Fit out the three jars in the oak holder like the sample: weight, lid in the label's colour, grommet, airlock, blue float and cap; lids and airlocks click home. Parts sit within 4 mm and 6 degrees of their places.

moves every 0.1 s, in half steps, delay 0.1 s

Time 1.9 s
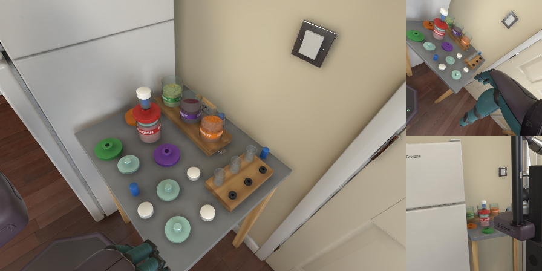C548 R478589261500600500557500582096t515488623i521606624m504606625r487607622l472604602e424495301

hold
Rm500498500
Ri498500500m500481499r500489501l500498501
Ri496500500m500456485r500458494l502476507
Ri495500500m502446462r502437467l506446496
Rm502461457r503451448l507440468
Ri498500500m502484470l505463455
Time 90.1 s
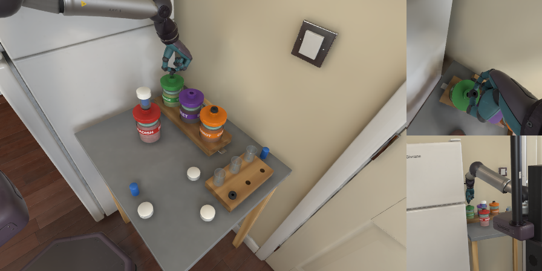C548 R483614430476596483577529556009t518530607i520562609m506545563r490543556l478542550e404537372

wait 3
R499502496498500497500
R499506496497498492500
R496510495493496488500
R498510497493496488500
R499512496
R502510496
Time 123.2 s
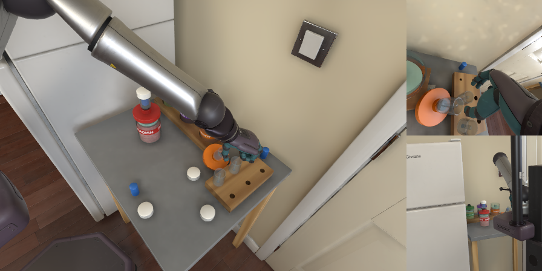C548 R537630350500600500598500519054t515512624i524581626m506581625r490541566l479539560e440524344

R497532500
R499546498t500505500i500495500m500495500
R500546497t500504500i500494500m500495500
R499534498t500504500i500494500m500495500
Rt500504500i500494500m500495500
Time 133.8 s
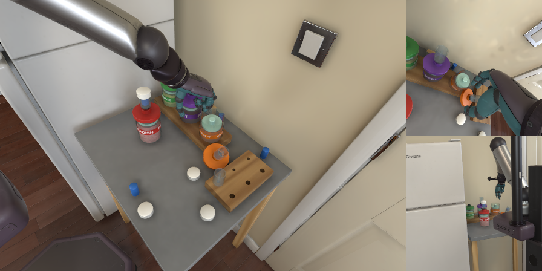C548 R504605365500600500587500550054t515512625i524581625m506581625r490540566l478539559e415501333

R570568393500494500500e607522446
R574572398502494499500e609534452
R574576408502494499500e608542457
R566580418502494499500e601548462
R552574439
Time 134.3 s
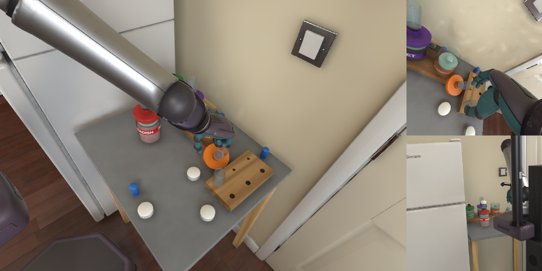C548 R518619345499600500584500554054t515512625i524581625m506581625r490540566l478539559e436507324

R535564459
R516542478
R506522491
hold
hold
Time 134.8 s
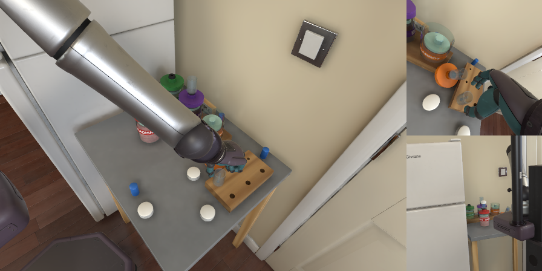C548 R524630339500600500584500555054t515512625i524581625m506581625r490540566l478539559e444512321

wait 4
R497498500
hold
hold
hold
R497500500
hold
hold
hold
R497516500t500505500i500495500m500495500
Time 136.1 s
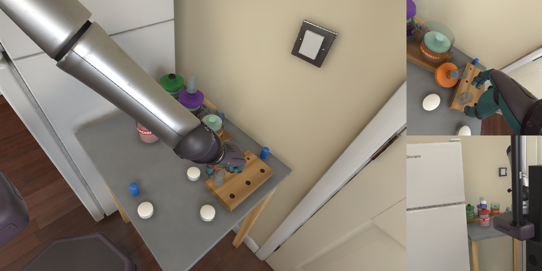C548 R524630339500600500584500555054t515512625i524581625m506581625r490540566l478539559e444512321

R497532500
R497544500i500495500m500495500
R497546500t500504500i500495500m500495500
R497534500t500504500i500495500m500495500
Rt500504500i500495500m500495500
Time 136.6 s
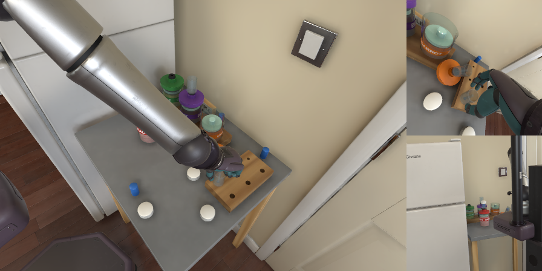C548 R524637339500600500584500555039t515519625i524573625m506573625r490540566l478539559e448516320

Rt500504500i500495500m500495500
Rt500505500i500495500m500495500
Rt499505500i500495500m500495500
Rt499500500i500495500m500499500
Rt500503499i500499499m500499499
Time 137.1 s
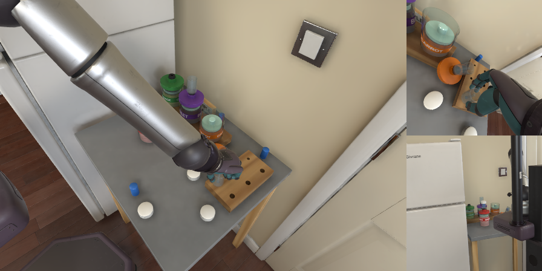C548 R524638339500600500584500555030t515522625i524567626m506568626r490540566l478539559e449517320

Rt501514497i499495499m500494498r500500499l500500499
Rt502524493i498491497m499489496r500500497l501500497
Rt502522494
Ri499490497r500500497l501501497
Rm500489496r500500497
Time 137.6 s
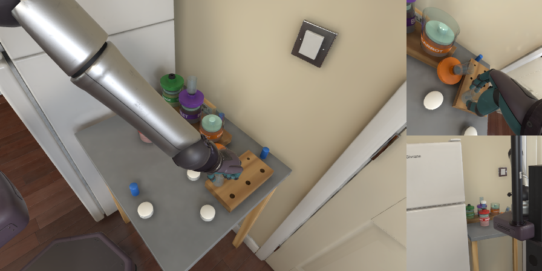C548 R524638339500600500584500555027t515525624i524566625m505567625r490540563l479540556e449517320

R498494501r500500497l500500498
R497476500i498489497m500489496r500500497l500500498
R497454502t502522494l500500498
R489424508500498500500m500488496r500501497l500501498
R478402521500496500500l500501498
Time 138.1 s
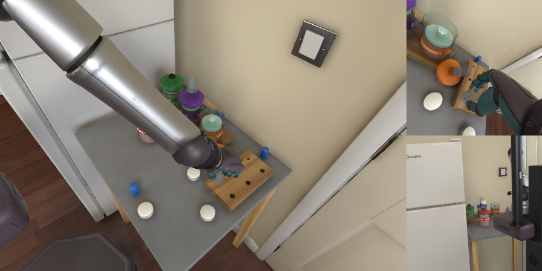C548 R523633340500600500583500555027t515525624i524566625m506567625r490540559l479540553e446514320

R458396541t502524493
R438402564500494500500i498488496m500488495r500501499l500501499
R421416581500494500500t502525492l500501499
R415426590500492500500m500487495r499501499
R414434599500492500500t502526492r499501499e402464533
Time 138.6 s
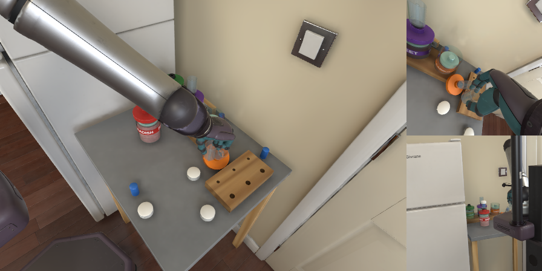C548 R512615351500600500581500558027t515525624i524566625m506567625r490542556l478542551e428503323

R415440603500490500500t502529490i498487496m500486494r500502499
R417446609500490500500
R420450614500490500500r500501500
R427454616500490500500
R433456622500490500500
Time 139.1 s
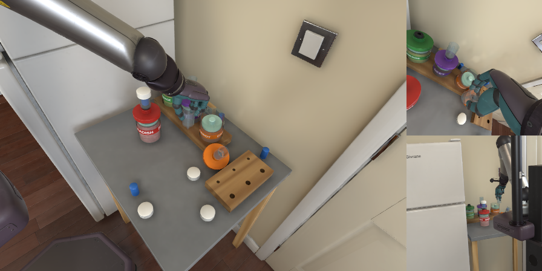C548 R496604373500600500577500563027t515525624i524566625m507567625r490543556l478542551e411499329

R440458627500492500500
R448462631500492500500
R456466635500492500500e450530567
R461470636500490500500e458536571
R466474639500490500500
